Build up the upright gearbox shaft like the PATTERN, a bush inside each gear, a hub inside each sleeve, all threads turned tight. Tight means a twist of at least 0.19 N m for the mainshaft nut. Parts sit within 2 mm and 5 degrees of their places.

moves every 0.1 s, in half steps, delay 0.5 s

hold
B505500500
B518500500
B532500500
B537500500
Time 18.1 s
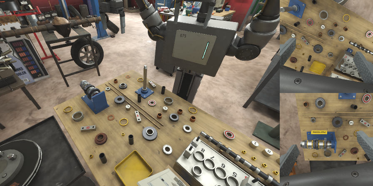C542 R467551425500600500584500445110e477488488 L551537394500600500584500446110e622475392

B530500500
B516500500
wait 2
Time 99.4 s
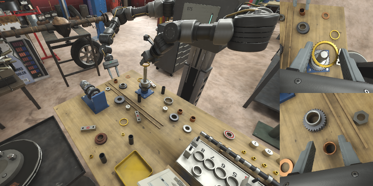C542 R454643453533575443413500451044e462555538 L508597425465575556585500553051e582531350

R499538497 L500578500
R500532500500500500473 L501558498
R501516503 L503538499
R502504501 L503524499
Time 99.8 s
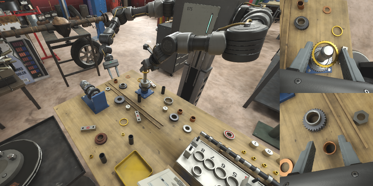C542 R454644453532575443413500451044e462555538 L508610425466575556585500553051e581539351

L502512501
hold
hold
hold
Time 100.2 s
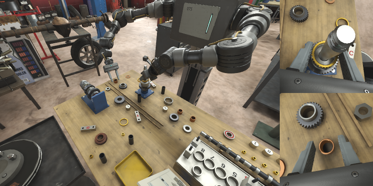C542 R453651452533575443413501451037e462559535 L508626425465575556585500553051e580549353

hold
R500474500 L500502500500500500513
R500446500
R500412500499500502500 L502500496
R509394496 L503498490500500500532
R534392482500498500500 L508492475500498500500
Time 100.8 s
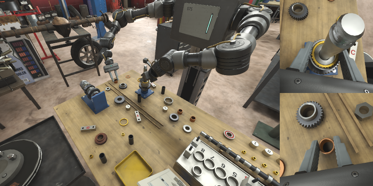C542 R454651452533575443413500451028e462560535 L508628425465575556585500553051e580552353

R565404466 L508488454502494501500
R586416454 L481486423504486505500
R593426449501498498500 L449490402506478505500
R596432448501496498500e495472475 L416510410508474506500
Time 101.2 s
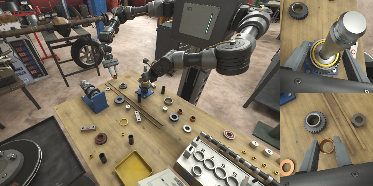C542 R454638452532576443413499451028e462554539 L508628425465575556585500553071e580552353

R593434449e491472464 L394534435508472506500
R593434451e491468457 L383550465508472506500
R593432451498498499500 L381554486505472507500
R595432450498496499500 L390550500504474506500
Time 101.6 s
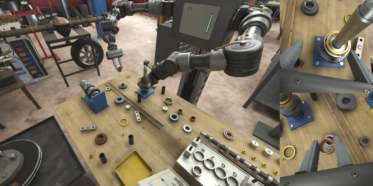C542 R468618445532576443413500450028e461545543 L506626413460573555581500559085e585551349

R594434452 L405542505504478506500
R584442455500498500500 L436534506
R570458464 L466528505
R546490476 L485516503499498502500
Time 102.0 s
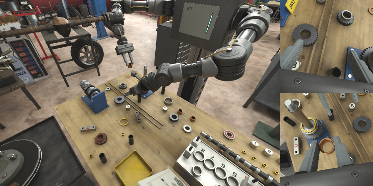C542 R485606435533576444414500449028e460539536 L487631401449569551570499572085e581558354

R521520490
R505522498
hold
L499500502
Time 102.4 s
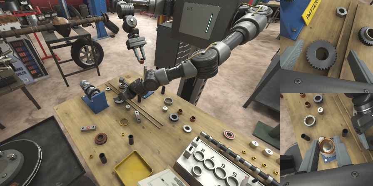C542 R506591424534575444415500448028e459533522 L467641401440566545559499581085e568568370

hold
hold
R500512500
R500524500
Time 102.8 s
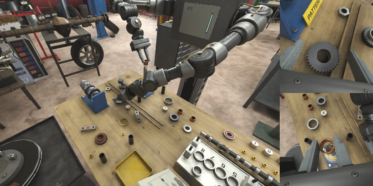C542 R510593422534575444415500448028e459534516 L466643401439565545559500581085e567569374

R500528500
R500526500
R500530500e501514498
R500536500 L501502498
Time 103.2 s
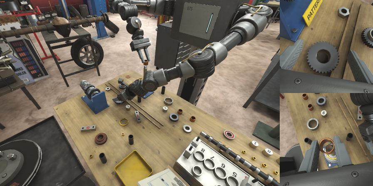C542 R510593422534575444415500448028e459534516 L466643401439565544559500581085e567570374

R500558500 L500518500
R501582498 L499534502
R501594498 L500538500
R503592499 L501530498500500500473
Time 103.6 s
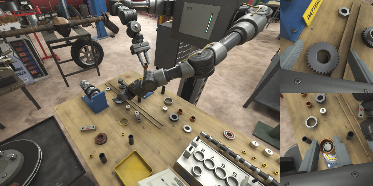C542 R510599422535575444415500447028e459537516 L466643401439565544559500581085e567570374

R503570499 L501518498
R502538501e504520497
R502516501
hold
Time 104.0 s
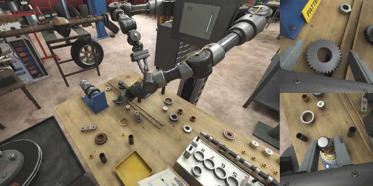C542 R510613422534576444415500447028e459545515 L466647401439565544559500581085e566572376

hold
hold
hold
R500500500500500500500
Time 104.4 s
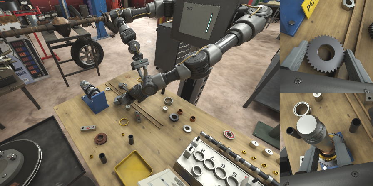C542 R510626422534575444415500448028e460555515 L466651401439565545559500581069e565575380

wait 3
R500500500500500500513 L500476500
L502448501500498500500
R499500502 L505410503499494502500
R496498507502500501529 L515388506500490500500
R490492520 L523374512500488500500
R482488536 L528376516502488501500
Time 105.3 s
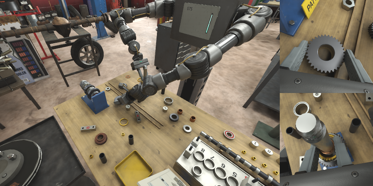C542 R510626422535575444415500448028e460555515 L466651401439565545559500581070e565575380

R464492562500498500500 L530374520502488501500
R448498584500496500500 L532376521500488500500
R437512596500494500500 L537380524500488500500
R436524598500494500500 L546386528502488501500
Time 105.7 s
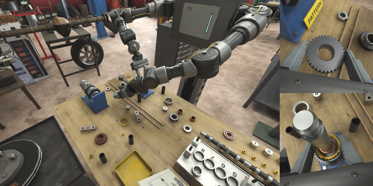C542 R509626423535575444415500447055e460555516 L467635402437566541555500584070e570565367

R436530598500494500500e518492592 L565406535502486501500
R437530596500494500500e519486582 L583432545500486500500
R436530595500494500500 L598462555500488500500
R439532592 L601484556500488500500e508474493
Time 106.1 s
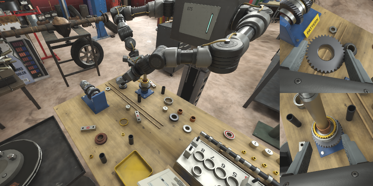C542 R502624434535576445416500446057e460552530 L473609405433566535547501588070e576550356

R449540577500496500500 L592498554501492498500e500480500
R464544553 L573506542501494498500e493484505
R480544526 L544522525e493504505
R495538506502500501500 L518532509e496526500
